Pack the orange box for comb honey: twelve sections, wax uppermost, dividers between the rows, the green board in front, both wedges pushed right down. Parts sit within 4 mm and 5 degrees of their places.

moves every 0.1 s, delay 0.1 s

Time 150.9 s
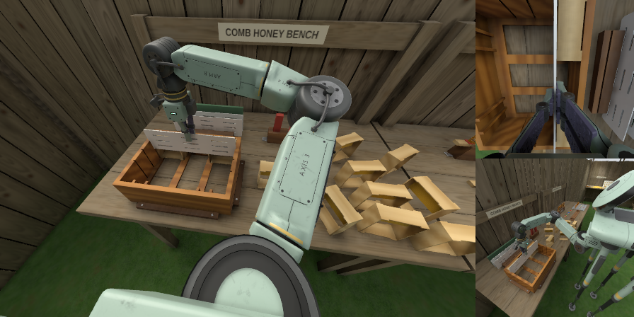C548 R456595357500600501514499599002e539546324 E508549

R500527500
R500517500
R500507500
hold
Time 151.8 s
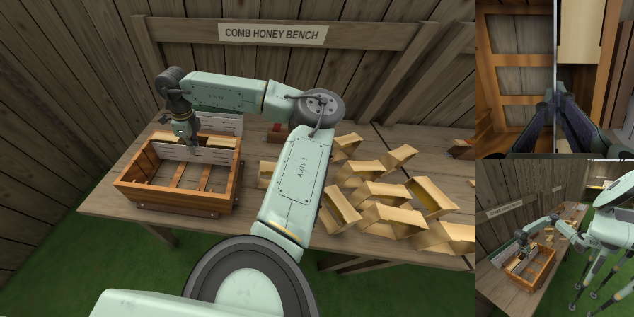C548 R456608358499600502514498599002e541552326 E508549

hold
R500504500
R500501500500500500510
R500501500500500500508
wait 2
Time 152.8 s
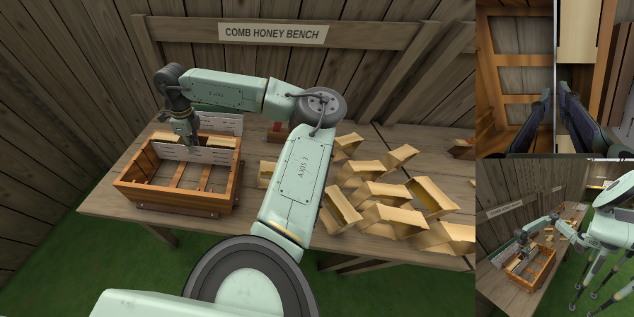C548 R456604357499600502514499599014e541551325 E508549

R503454499
R517460494
R534474488
R545487485499500500500
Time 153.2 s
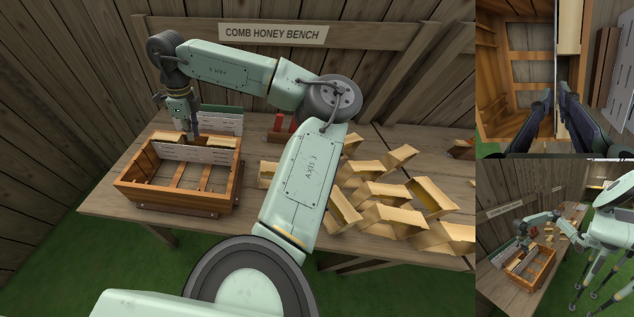C548 R459589356499600502514498599014e542543321 E508549

R549494483499500500540
R550499482499500499540
R550500482499500499540
R551501482499500499539
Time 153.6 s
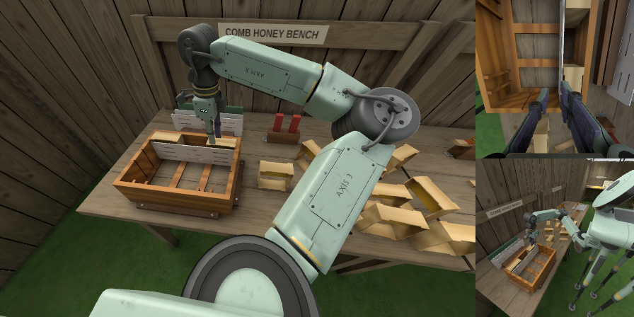C548 R481585348499600502514499599024e558544310 E508549

R552501482
R551501482e532506458
R550501482499499500500e528500453
R549500482e525504454
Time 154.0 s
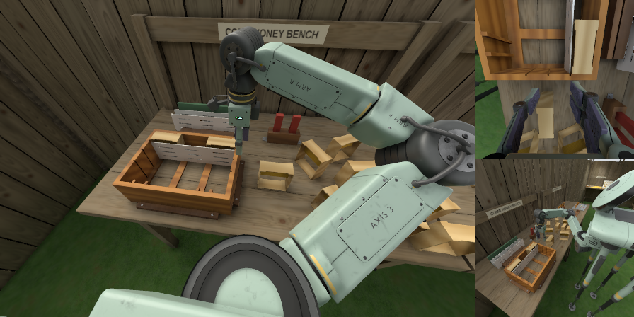C548 R503585341499600501514499599059e574548293 E508549

R550501483499500499500e521501452
R546505484e516498453
R539508486e513504461
R528513491e510510474
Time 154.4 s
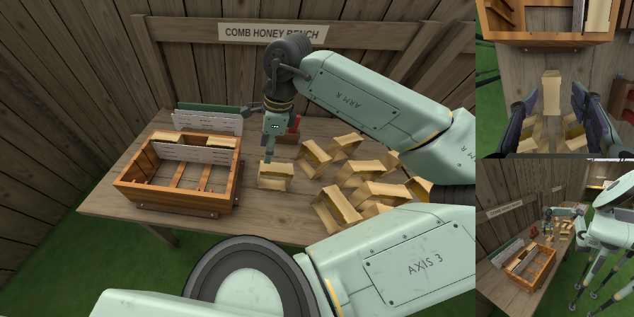C548 R524586333500600501513499599059e583548272 E508549

R516518495e505504483
R507516498e501495488
R501510499e499492492
R500505500e499495496
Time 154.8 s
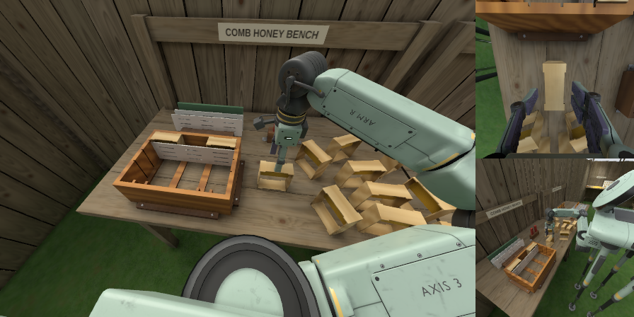C548 R530593331500600500513500599059e586550263 E508549

hold
hold
hold
R500509500
R500518500
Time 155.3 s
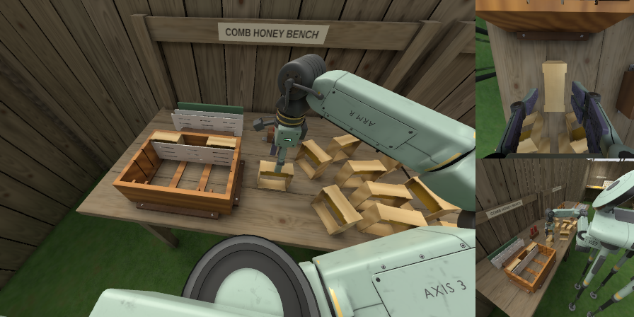C548 R530593331500600500513500599059e586548262 E508549

R500521500
R500521500500500500477
R500514500
R500506500
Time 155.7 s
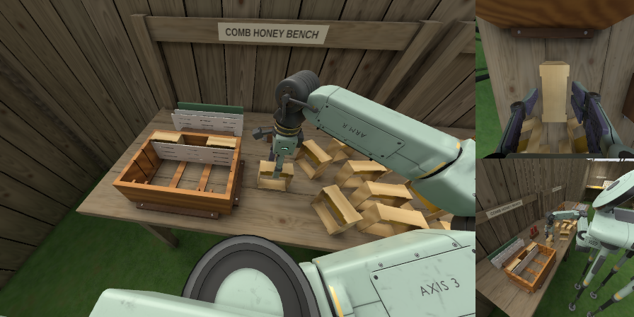C548 R530601331500600500513500599059e587552262 E508549

R500502500
hold
hold
R500489500
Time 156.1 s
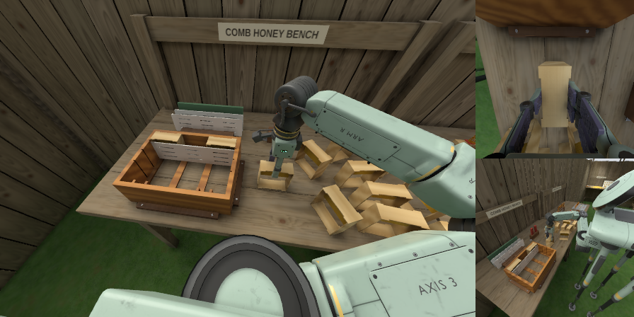C548 R530603331500600500513500599040e587553262 E508549

R499475500500500500495
R497460501
R495451502
R489447505
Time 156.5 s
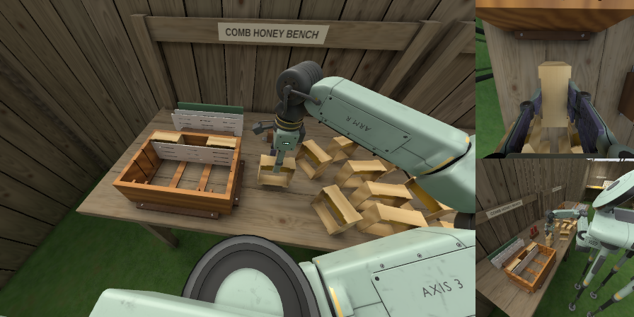C548 R529594332500600500514499599039e586549262 E508549

R482451508
R474456511
R467461515
R460471518e476480537
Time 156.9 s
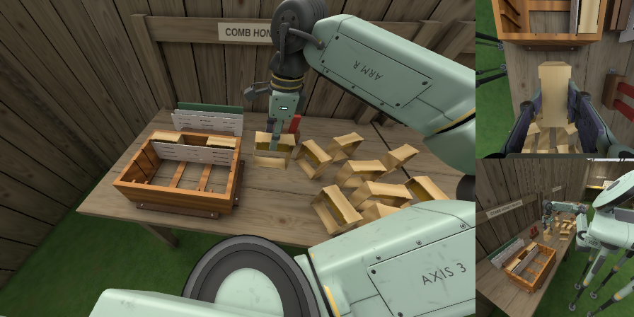C548 R522572335500600500513500599039e579537270 E508549

R454479520e474488544
R451488522e472492544
R450494522e471500548
R450498522e469501544
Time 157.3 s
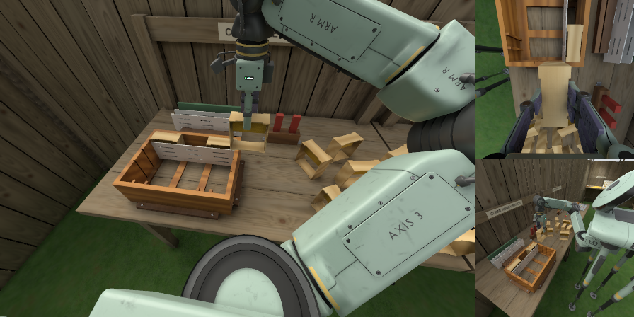C548 R503562343500600500513500599039e567530287 E508549

R451500522e466498538
R450500522e464504540
R450501522e461505538
R450502522e459501531
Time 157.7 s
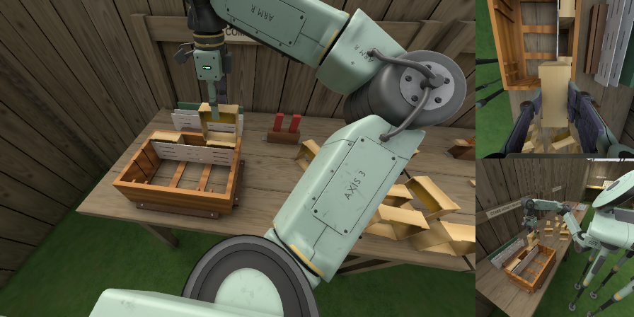C548 R482561353501600500514500599039e552530306 E508549

R453502520
R460504517
R467506515
R480509511
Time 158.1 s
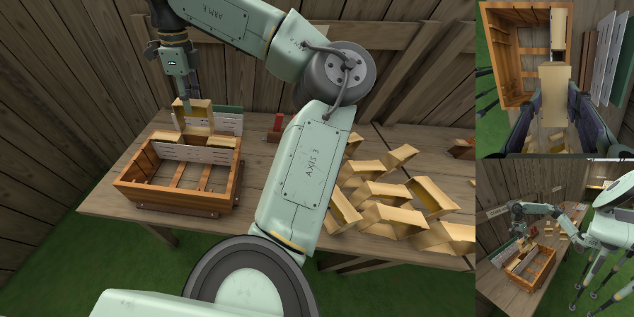C548 R461562361501600500513500599039e535530318 E508549

R490512505
R497511502
R500508501
hold
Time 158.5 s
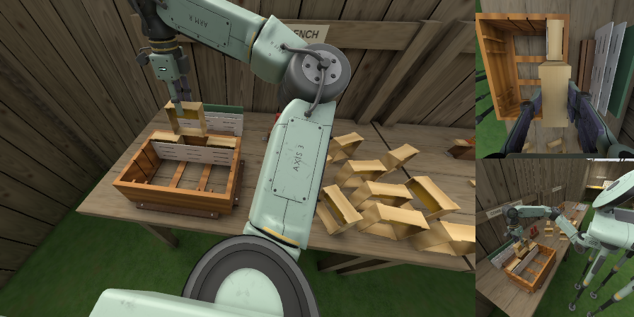C548 R455566364500600500513500599039e530532321 E508549

hold
hold
R500510500
R500519500
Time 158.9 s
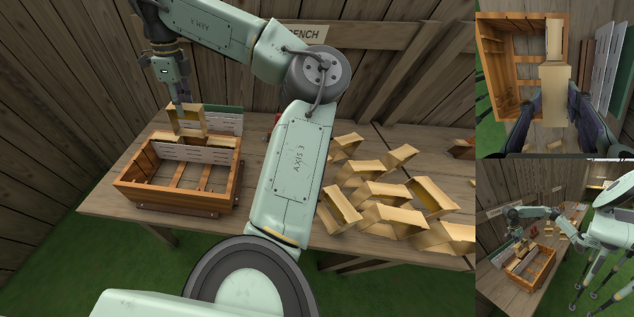C548 R456567364500600500514500599039e531532321 E508549

R501520501
R501515501
R500517500
R500521500
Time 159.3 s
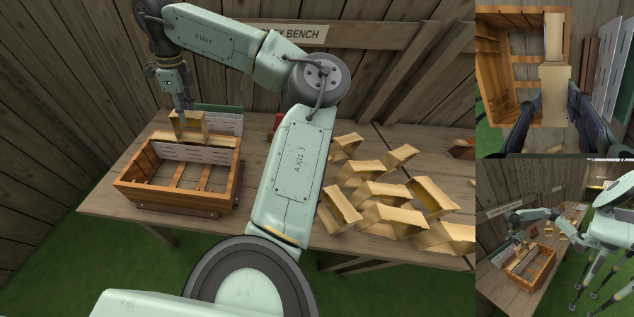C548 R456575364500600500514500599039e533535322 E508549

R500529499501500500500
R500533499
R500532499
R500528500
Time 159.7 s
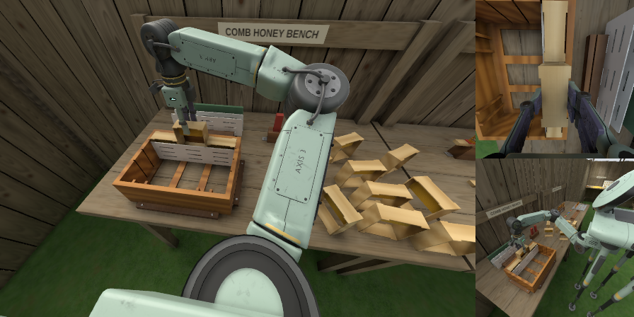C548 R456587364500600501514499599039e535540323 E508549

R500521500
R500514500
R500507500
hold
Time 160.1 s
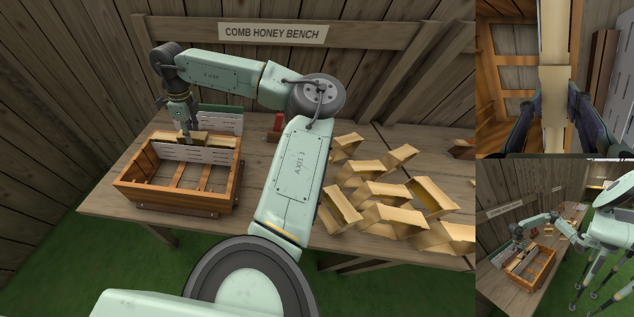C548 R456597364500600501514499599039e537544324 E508549

hold
R500500500500501500510
R500500500500501500508
hold
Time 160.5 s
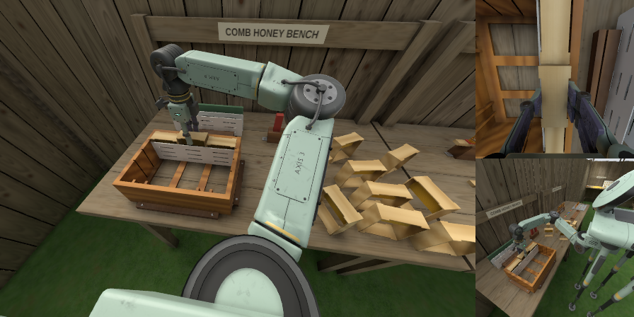C548 R456597364500600501514499599041e537544324 E508549

hold
R501494500
R501484500
R512478499500503500500
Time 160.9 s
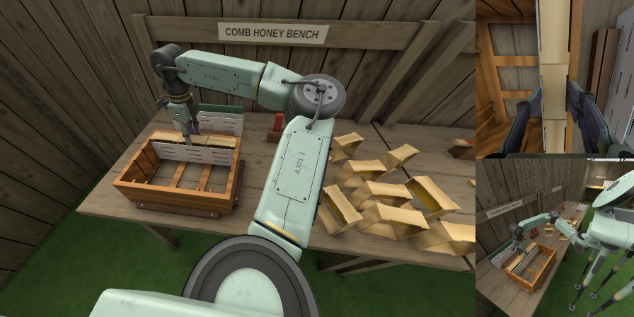C548 R456596364500600501514499599048e537544324 E508549

R530480497500508500500
R545487495500511500512
R550494494500513501500
R551499495500513500500
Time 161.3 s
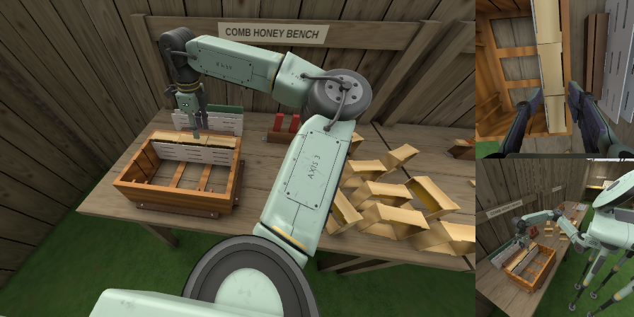C548 R467588363500600502524498597048e545540318 E508549

R552500495499514500500
R551500494499513500500
R551500494499513500500
R552500495499514500500
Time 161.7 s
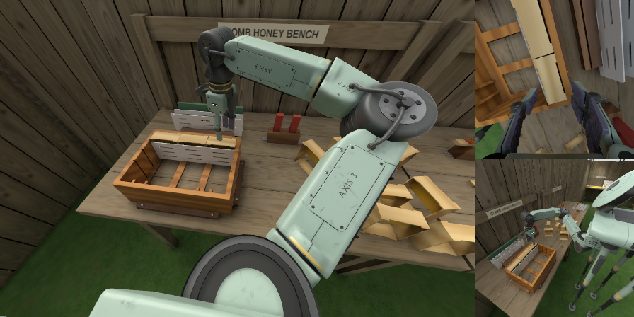C548 R490588360500600502543499590060e561540305 E508549

R551500495499514500500
R551500495500513499500
R552500494500513499500
R551500494499513500500
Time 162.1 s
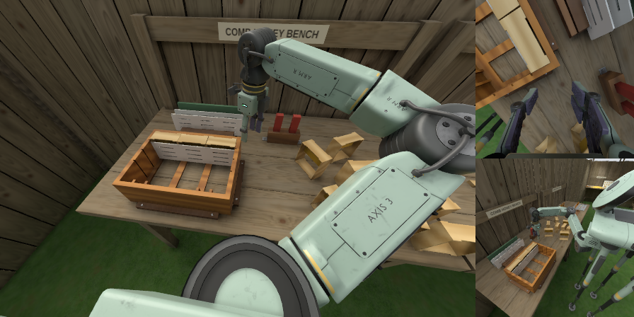C548 R512588358500600501561499579060e572542291 E508549

R553501495499514500500
R553501495500514499500
R551500495500513499500
R552500495499514500500
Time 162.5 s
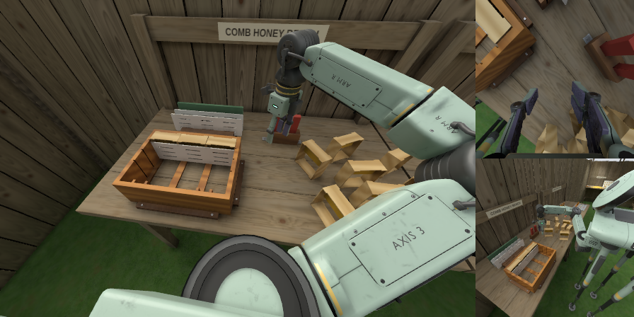C548 R532588356499600501574500567060e580543278 E508549

R551500494499514500500
R550501494500513499500
R545502495500512499500
R537505497500510499500
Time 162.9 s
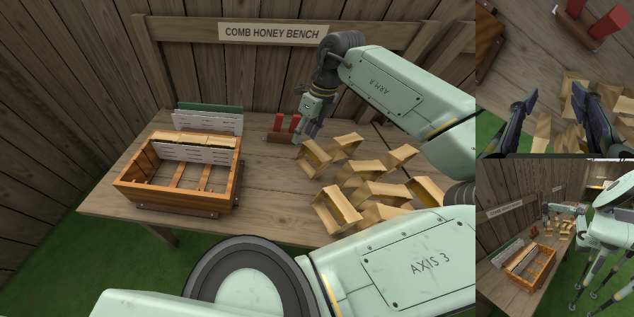C548 R557588353499600500587500549060e583545268 E508549

R527509498500507500500
R516511498500504500500
R507510499
R501507500
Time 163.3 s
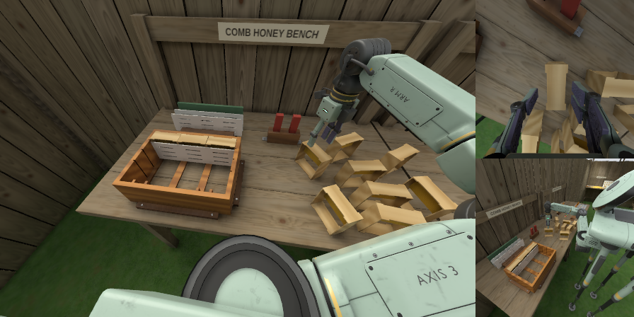C548 R569591352499600500592501538060e585547264 E508549

hold
hold
hold
hold
R500510500
